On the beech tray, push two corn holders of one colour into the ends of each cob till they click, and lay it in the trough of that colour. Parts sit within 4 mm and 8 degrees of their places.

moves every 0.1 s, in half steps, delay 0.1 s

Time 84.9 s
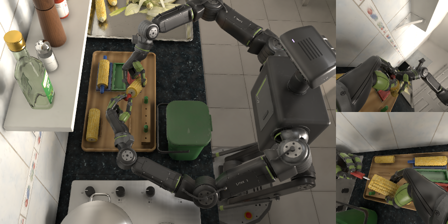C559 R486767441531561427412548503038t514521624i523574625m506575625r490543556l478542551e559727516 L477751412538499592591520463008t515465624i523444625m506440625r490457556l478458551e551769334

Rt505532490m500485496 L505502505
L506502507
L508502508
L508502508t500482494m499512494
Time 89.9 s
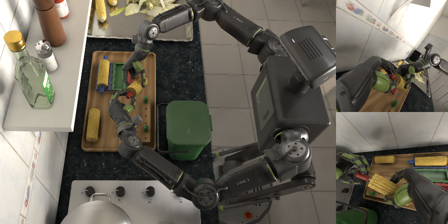C559 R486767440531561427412548503038t516520624i523574625m506574625r490543556l478542551e559727516 L479753418533534588589519459017t515468623i523436625m506436625r490460566l479461559e549760330

Lt501488497i499505499m500506498r500500497l500500497
Lt501489497l501499497
Lt501484494i499507498m499510496r500500497
Lt502480491i499510496m499513494r500500497l501499498
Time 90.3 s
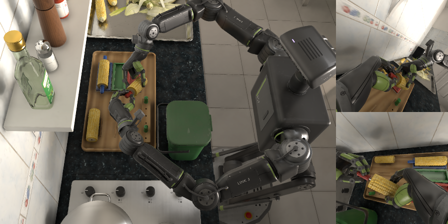C559 R486767441531561427412548503038t515520624i523573625m506574625r490543556l478542551e559727516 L479753418532540586589518459009t516462623i523440624m506437625r490460563l479461557e549757329

L505500503t501486495i499507498m499511496l500500498
L509506510r500500497l500500498
L510512516t500487495r500499497l500500498
L512518522501502498500t500484494i499507498m500511496l500499498
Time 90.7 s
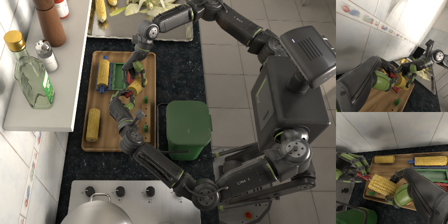C559 R486767441531561427412548503038t513520624i523573625m506575625r490543556l478542551e559727516 L479754419531539586589519459007t516462623i523441624m506438625r490460560l479460554e549758329

L515524527501504498500t500481492i499508497m500512495r500499498l500499498
L517528533t500478490i499510496m500513494
L519528534499504498500r499499498l500499499
Rt507532490i500483496m500482494 L518524528t501478490m500512495l500499499
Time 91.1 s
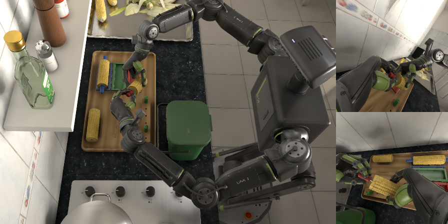C559 R486768442531562428413548504038t510521624i522574625m506575626r490543556l478542551e559728516 L480756422532538587589519459006t517462622i523442624m506439624r490459557l478459552e549760331

L515518519r500499499
L515516517
L511508510
L505494497496502501500
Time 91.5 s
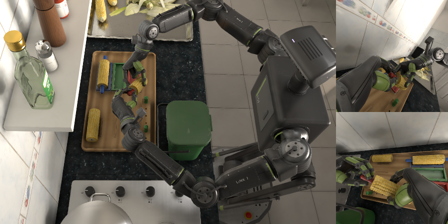C559 R486769443531562428413549504038t508521623i523574625m505575626r490543556l478542551e559728517 L480758424532537587589519459006t518462622i524442624m507439624r490458556l478458551e549761332

L503486487496500501500
L499482482498500501500
L500484484
L499490490501500502500t500481492i498507498m499511496r499499500
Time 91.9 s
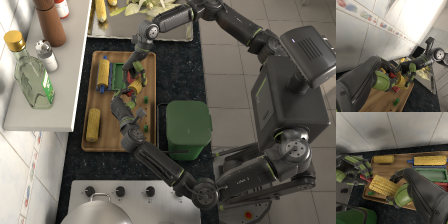C559 R486767441531561427412548503038t512521624i524574625m506575625r490543556l478542551e559727516 L480755421532539586589518459006t518462622i524442624m507439624r490458556l478458551e549759330

Lt500486495i498505499m499508497
Rt503533490m499484495
L503494497i499506498m499509496
hold
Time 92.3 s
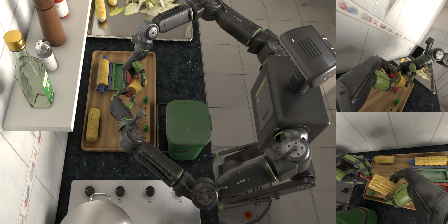C559 R486766440531561427412548503038t513521624i525574625m506575625r490543556l478542551e559727516 L479755420532539586589519459007t518462623i523441625m506438625r490457556l478458551e549759330

Rt502533490 Lt501483493i499507497m500510496
Lt500491497i499504499m500505498
L502498499t501500500i500499500m501500500
Rt501533489 Lt500502500i500497500m500498500
Lt500504500i500495500m500496500
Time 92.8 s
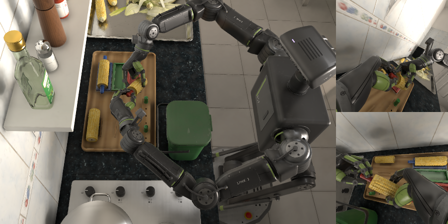C559 R486767440531561427412548503038t512521624i524574625m506575626r490543556l478542551e559727516 L479755420532539586589519459009t518464623i523440625m506438625r490457556l478458551e549759330

Lt499507500i500494500m500494500r500501502l500501501
Lt498508500m500496500r500501504l501502505
Lt497508501i500497501l500501503
L502494491t497506501r500501506l501502505e497488497
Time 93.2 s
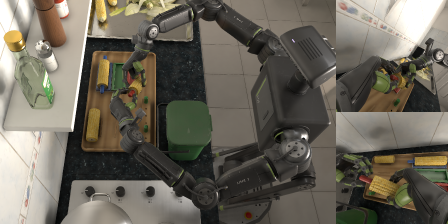C559 R486767441531561427412548503038t509521624i524573625m506575626r490543556l478542551e559727516 L479755420531539586589519459023t517472624i523434625m506433625r490458559l478460554e549759330

L499486480t498502501l501501504e498486492
Rt507531490i498484496m500482494 L494480470t500499500r500501505l501501504
L493480467
R502500506503498503500 L495482464496502501500i501499500l500500502
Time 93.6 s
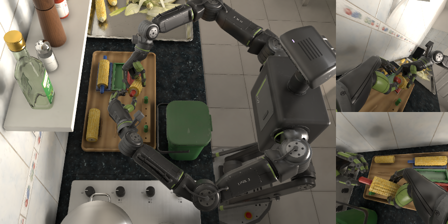C559 R486767441531561427412548503038t507521623i524573625m507576626r490543556l478542551e559727516 L478752416531539586589519459027t515475625i523433626m506433625r490459565l479461558e549757328

R499508521511498510500 L501492463490504503500t500499500r500500501l500500501
R497516536521496515500 L508502461485506504500
R497518544524494521500 L517514462481510505500
R498522548526494522500 L525522471477512506500
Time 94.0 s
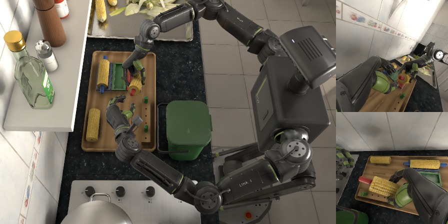C559 R485770446527570434408540505038t508521623i524573625m507576626r490543556l478542551e560727517 L478752408533547582587517454026t515474624i524432626m506433625r490460566l478461560e549754325

R498524548526496522500 L532534479475512507500
R496522547526496522500e514492513 L538540486475512507500
R496524547528494520500t508532490e511492510 L538544488477512506500
R496524547528494520500e511494510 L537544490477512506500
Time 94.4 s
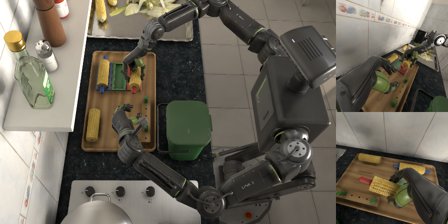C559 R483776457516585450403523508038t508521623i525573625m507576626r490543556l478542551e564726521 L485760403538562569582511444026t515474624i524432626m506433625r490460566l478461560e550752321

R498526546526494522500 L534544489477512506500
R498522546526494522500 L532538489479512506500
R498522548526496522500 L533536491481512505500
R499522544524496521500 L529532492483510505500
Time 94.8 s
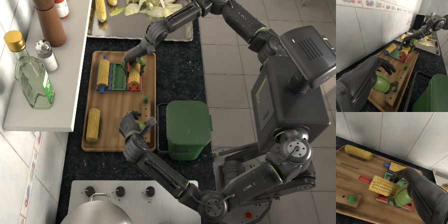C559 R482783469504595469400506506038t510521624i525573625m507575626r490543556l478542551e567725524 L492770401540574554577505436026t515474624i524432626m506433625r490460566l478461560e552752318

R499520535521496517500 L525528491485508504500
R500514523515496511500 L516516492489506505500
R501504510507498504500 L509506494
hold
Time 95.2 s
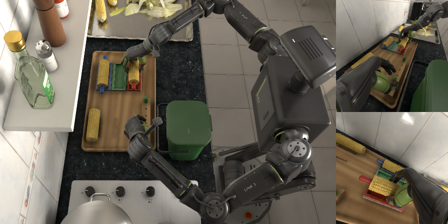C559 R481787476495598481400495504038t510521624i525573625m507575626r490543556l478542551e570727527 L496776400541580545573501432026t515474624i524432626m506433625r490460566l478461560e553752317

hold
hold
R504514501498502501500 L502516516e493502512
R505530503 L500534531
R505538503498502499500 L499544527
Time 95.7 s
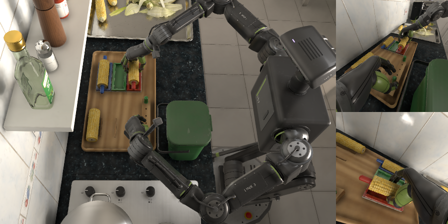C559 R481788476494598481400495504038t510521624i525573625m507575626r490543556l478542551e570728527 L496777400541580544573501432026t515474624i524432626m506433625r490460566l478461560e553752317

R502532501 L499544513t500495500i500506500m500504501
R502524499 L502536501
R503514497t504525493i498488497m499487496e492502494 L503524497t500495500i500506500m500504500
Rt501509499i499496500m500495499 L503510497t500495500i500506500m500506500
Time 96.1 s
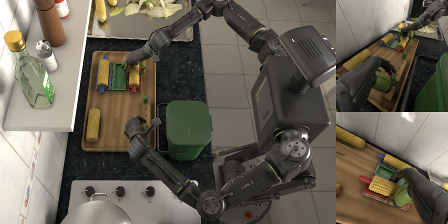C559 R481796477495598480400496505038t510521624i525573625m507575626r490543556l478542551e570731527 L495786404541580544573500432022t515472624i524435626m506434625r490460566l478461560e552756320

Rt500499500i500501500m500501500 Lt500496500i500506500m500506500
Rt501496500i500503500m500503500 L502498499t500495500i499506500m500505500
R502500499t501495500i500504500m500504500 Lt500500499i499507500m500500499
Rt503492500i500506499m500505499r500498504l501498503 Lt500493498i499503499m500504498
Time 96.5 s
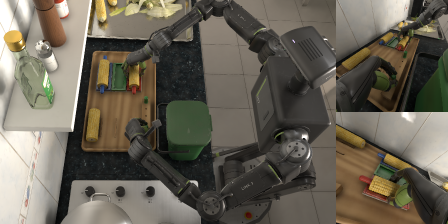C559 R481796477495598480400495505041t509520624i524575626m507577626r490543556l478542551e570730527 L496788404541580544573501432012t515468625i524442626m506440626r490460566l478461560e552757320

R504498499t505492501i500504500m500503500r500499504l500499503 Lt501483494i498507496m500508496r500500498l500500498
R504482499t506493501i499501500m499499500r500498507l501498505 Lt503475491i498509495m499512495r500500497l501500497
R501460496t503498501i499500500m499499500r500500504l500499503 L502496499t502480493i498508496m499509496
R494442485499500502500t501501500r500500504 L502486499t502482494r500500497l501499497
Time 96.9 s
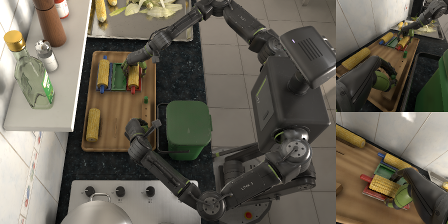C559 R481796477495598480400496505054t514512624i524581625m507582626r490541560l478540554e570730527 L495788404541580544573500432008t515466624i523444625m507441625r490460564l478461558e552757320

R488440470499500504500r500500502l500500502 L503474497r500500497
R473452443500498506500r500500502 L503464495i499508497l501500498
R462472419502496506500r500500502e445484446 L502460491501498498500t501482494r500500497l500500498
R454488404502496506500r500500502l500500502e437490434 L500458485503498497500
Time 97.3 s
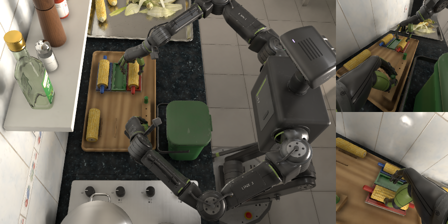C559 R479785473493598480400493505053t515513624i523580625m506581625r490541564l478540557e567727524 L496785404541580544573501432008t515466624i523444625m506441625r490460561l479460555e552755320

R452494403500496506500r500499501e438498427 L499458480505498497500r500499497l500500498
R454500404500498506500r500499501e443504424 L500464467507498496500
R455498406500498508500 L500470452509498496500m500510496r500499498l500499498
R456500404500496508500 L501476442511498495500
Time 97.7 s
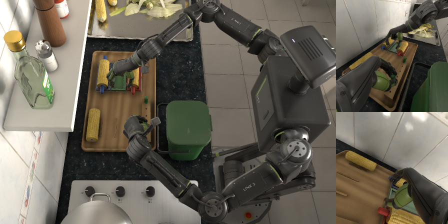C559 R467784450489597480401489502053t515513624i523580625m506581625r490540566l478540559e554725509 L495776400542577548574501433007t516465624i524445625m506441625r490459558l479460553e553752317

R454502404500496508500 L500482438511498495500
R455502408500496508500 L499486440509498496500t500481493r500499499l500499499e515500478
R456502412500498508500 L498488445509498494500e513494480
R461500421498498507500 L499490449509498494500e511498485
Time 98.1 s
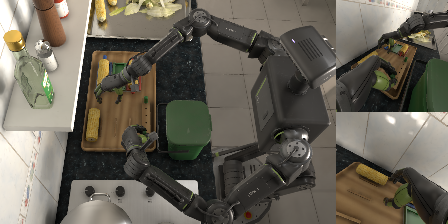C559 R457784430485597479401484499053t515513624i523580625m506581625r490540566l478540559e545729491 L495772387543572554576504435008t516465624i524445625m506440625r490458557l478459551e557753311

R468498432500498506500 L500490452507498496500
R474496447500498506500 L500490461505498497500
R481496459 L500488467505498497500m499511495r499499499
R491496480 L501492481t501480493
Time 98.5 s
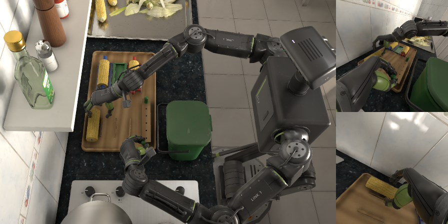C559 R449785414482596479402481497053t515513624i523580625m506581625r490540566l478540559e541732474 L494770377545567559577505436008t515465624i524445625m506440625r490458556l478458551e560753307

Lt501480492i498508497
Lm500512495
Lt501479492i498509497
hold
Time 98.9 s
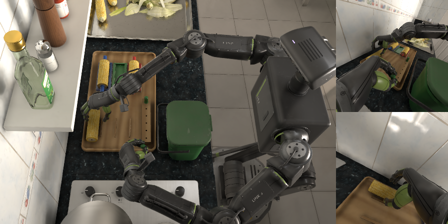C559 R447785411481596479402480497053t515513624i523580625m506581625r490540566l478540559e541733470 L494769374545566560577505437007t515465624i524444625m506440625r489457556l478458551e561753306

Lm499513494
R503498503 L503498503t501478491i497509496
hold
hold
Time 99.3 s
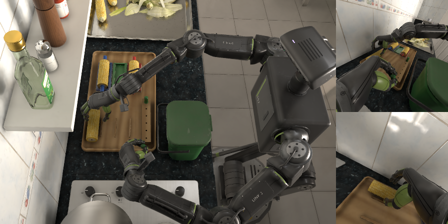C559 R447785411481596479402480497053t515513624i523580625m506581625r490540566l478540559e541733470 L494769374545566560577505437007t515465624i524445625m507440626r489457556l478458551e561753306

hold
Lt500484494i499507497m499511495
hold
R502508501 Li499507498
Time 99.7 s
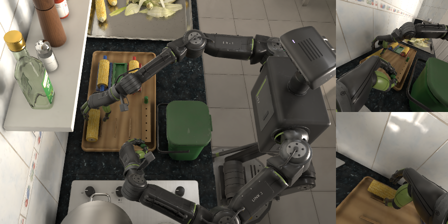C559 R447785412481596479402480497053t515513624i523580625m506581625r490540566l478540559e541733470 L494769374545566560577505437007t515465624i524444625m507440626r489457556l478458551e561753306

R498530501 Lt500483494i498506498
R494542502e500524475
R494540502
R496530501
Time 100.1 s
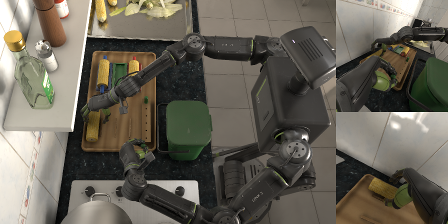C559 R446790412481596479402480497053t515513624i523580625m506581625r490540566l478540559e541736468 L494769374545566560577505437008t515465624i524444625m507440626r489457556l478458551e561753306

R499526502
R503518503t500505500i500495500m500495500
R509514502
R509508504t500505500i500500501m500499500
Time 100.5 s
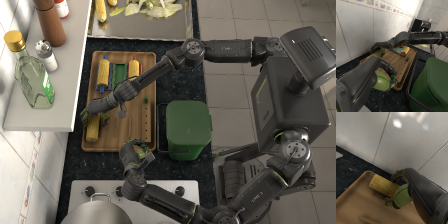C559 R444796411481596478402480497052t515513624i524580625m506581625r490540566l478540559e541740465 L494769374545566560577505437008t515465624i524444625m507440626r489457556l478458551e561753306

R509506502t500504500i500502500m500502500
Rt500504500
hold
Rt500504500
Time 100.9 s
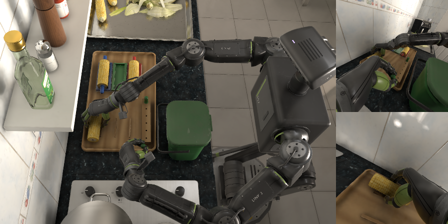C559 R445798411481596478402480497046t515519624i524580626m506580625r490540566l478540559e541741466 L494769374545566560577505437008t515465624i524444625m507440625r489457556l478458551e561753306

Rt500504499i500497500m500497499
Rt501516496i499491499m500491498r500500497l501500498
Rt502527492i499485498m500485496
R505486503t503530490i499484497m500485496r500500497l501500497
R505464503t503531490i499483497m500485496r500500497
R505452503507492502500m499485496r500500497l501500498
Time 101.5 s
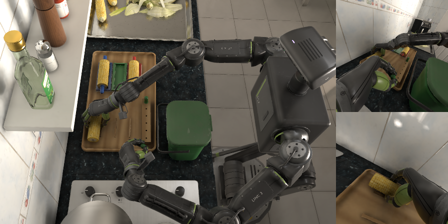C559 R445798411481596479402480497039t515523624i524578625m506577625r490540563l479540557e541740466 L494769374545566560577505437008t515465624i524444625m507440625r489457556l478458551e561753306

R507454502516482504500i498483497r500500497l500500498
R511464503522474505500r500500497l500500498
R514468507526472504500
R517474508526472504500t503532489r500501497l500501498
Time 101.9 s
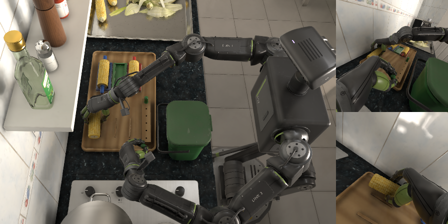C559 R446789412481597486404479484039t515522624i523577625m506576625r490540560l479540555e541736468 L494769374545566560577505437008t515465624i524444625m507440626r489457556l478458551e561753306

R521474509526470504500
R523476508526470506500 Lt499483494i499506498
R523476510524472506500r499501499l500501498e502478514
R523480510524472504500e503478512
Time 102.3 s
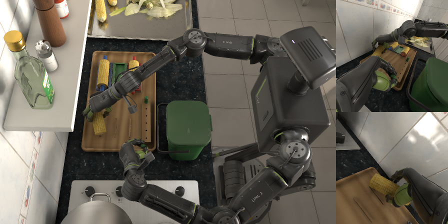C559 R449785414479598501411481459039t515523624i523577625m506576625r490541557l479541553e541732471 L494769374545566560577505437008t515465624i524444625m507440626r489457556l478458551e561753306

R524480512526472504500
R526482512526472504500r500501499 L498494507504500499500
R526482512526470504500 L487486514509498496500
R526484514526470504500 L480478520513494493500
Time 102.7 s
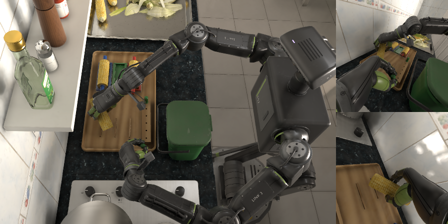C559 R453781416474595514422488438039t515523624i523577625m506576625r490542557l478542551e541727475 L494769375545565561577505437008t515465624i524444625m507440626r489457556l478458551e560753307

R526484514524472504500 L479474522512494491500t500482494m499512495
R528484511524472504500 L479472522514494490500
R528484511526472504500 L476472521516494490500t500481493i498507497m499512494
R528484511526472504500 L475472521518492489500
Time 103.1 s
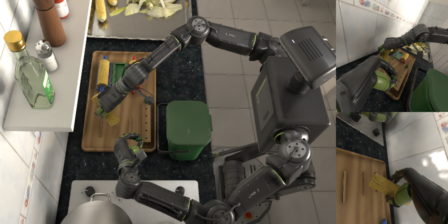C559 R458778419466591526438499422039t515523624i523577625m506576625r490542556l478542551e543723479 L489764379547556569580506440007t515465624i524444625m506440626r489457556l478458551e556753312

R526484514526472504500 L473470524518492489500t500480492m499513494
R526486514526472504500 L473470524516492492500t500479492
R528486513526472504500e506480509 L475470521516494492500i499508497
R526486514524472504500 L475470521516494490500
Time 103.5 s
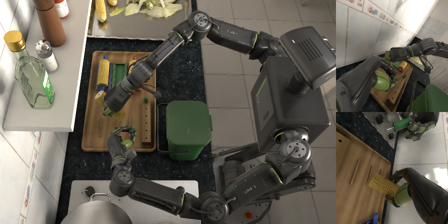C559 R463775422457584534456514411039t515523624i523577625m506576625r490542556l478542551e544720482 L482757383547542578584508446007t515465624i524444625m506440625r489457556l478458551e552753318

R526486514524472504500 L475470523518494489500
R529486515526472504500 L476472525518492489500
R529486515526472504500 L476472525516492490500t500478491m500514493
R526486514526472504500 L476472525516492490500
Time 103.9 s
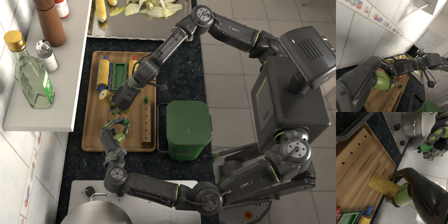C559 R468772424447575539474530408039t515523624i523577625m506576625r490542556l478542551e546716485 L476751388546528584587508450007t515465624i525445625m506440625r489457556l478458551e549752326

R526488514526472504500 L478474528518492489500t500477490m499514493
R526486514526472504500 L481478530516494490500m498515493
R527486516526472504500 L485482531516494490500
R528486513526470504500e511480512 L492490533514494492500
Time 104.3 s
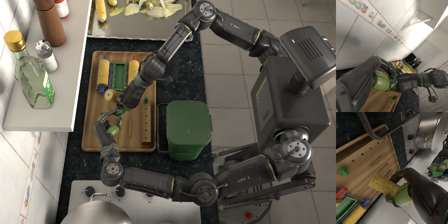C559 R472770427436565540493547412039t515523624i523577625m506576625r490542556l478542551e547712488 L470746394543514589589507456006t515464624i525445625m506440625r489457556l478458551e546751333

R527484516526472504500 L499500535513494493500
R526484514526472504500 L504502532511496493500
R526486514524472504500 L509508527507496496500
R526486514526472504500 L509508520504498499500
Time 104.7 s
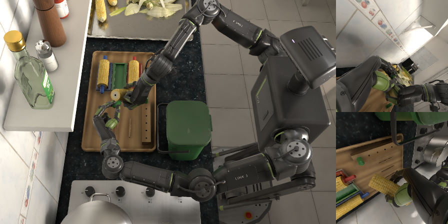C559 R477767430425556536509563423039t515523624i523577625m506576625r490542556l478542551e550708491 L468745401540503591591505459006t515464623i525445625m505440626r489457556l478458551e545755336

R524484514526472504500 L511508518
R520486511519478503500 L510504514i497509497
R510492506509490502500
R504496501
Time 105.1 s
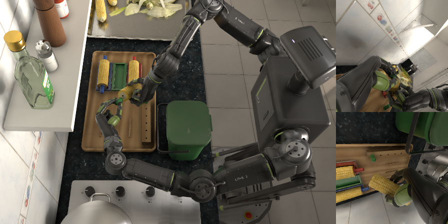C559 R481764433417548529521575437039t515523624i523577625m506576625r490542556l478542551e552705494 L469747405540501592592506460006t515464623i525445625m505440626r489457556l478458551e546758337

hold
hold
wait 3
L506498498
hold
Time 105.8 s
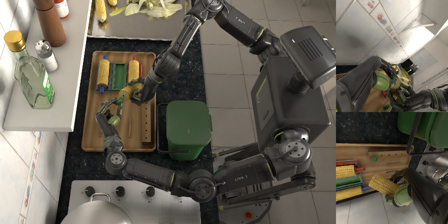C559 R482764433417547529522576438039t515523624i523577625m506576625r490542556l478542551e552705494 L469747405540501592592506460006t515464623i524445625m505440626r489457556l478458551e546758337

hold
L504496501
hold
L505494503499496502500t500479492i498510496
L503494505498492507500
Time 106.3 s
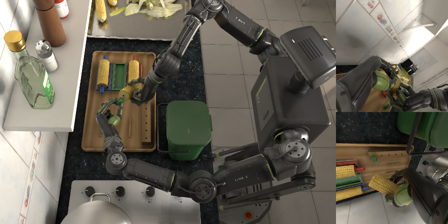C559 R482764433417547529522576438039t515523624i523577625m506576625r490542556l478542551e552705494 L470747405540501592592506460006t515464623i524445625m505440626r489457556l478458551e547758336

L503492505498490507500
L505492505498492507500
L505494503499494504500
Rt502531490m500486496r500501499
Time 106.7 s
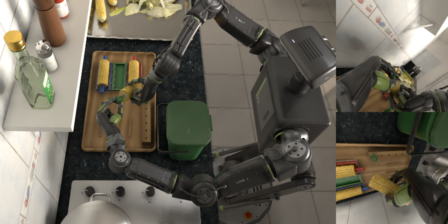C559 R482764433417547529522576438039t515523624i523577625m506576625r490542556l478542551e552705494 L470746406534504594593509466006t514464624i524445625m505440626r489457556l478458551e548760333

hold
hold
L505498503498502501500
L505498505496504501500
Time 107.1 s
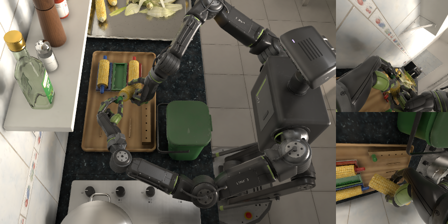C559 R482764433417547529522576438039t515523624i523577625m506577625r490543556l478542551e552705494 L469746406533504594594510467006t514464624i524445625m505440626r489457556l478458551e548760333

L506498507496502501500
L506502509
L506504509
L506504509
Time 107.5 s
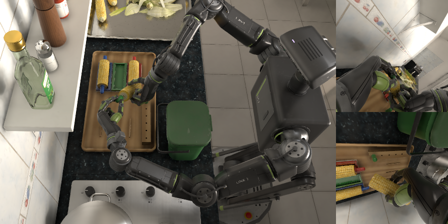C559 R482764433417547529522576438039t515523624i523577625m506577625r490543556l478542551e552705494 L470747407534507594593509465006t514464624i524445625m505440626r489457556l478458551e548760333

L508502508
L508504508
L506502507
hold
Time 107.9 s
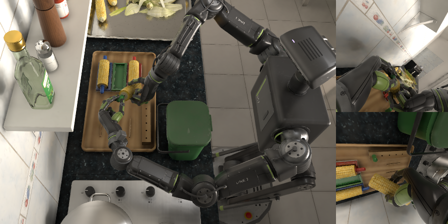C559 R482764433417548529522576438039t516523624i524578625m506577625r490543556l478542551e552705494 L470748408534506594593509466006t514464624i524445625m505440626r489457556l478458551e548761333

L505500505
hold
L505498503
L500492494
L498488486
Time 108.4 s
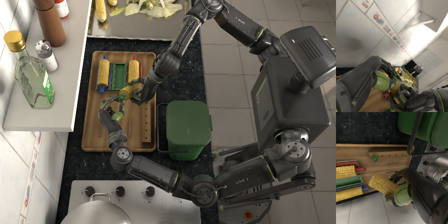C559 R482764433417548529522576438039t516523624i524578625m506577625r490543556l478542551e552705494 L470748409534506594593509466006t514464624i524445625m505440626r489457556l478458551e548761333

L498490486
hold
L504500501
L506502507
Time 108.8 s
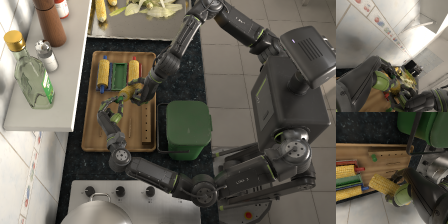C559 R482764433417547529522576438039t515523624i523578625m506577625r490543556l478542551e552705494 L470746406534507594593509465006t514464624i524445625m505440626r489457556l478458551e548760333

L506504509m500516492
L506504509
L506504509
L508502508
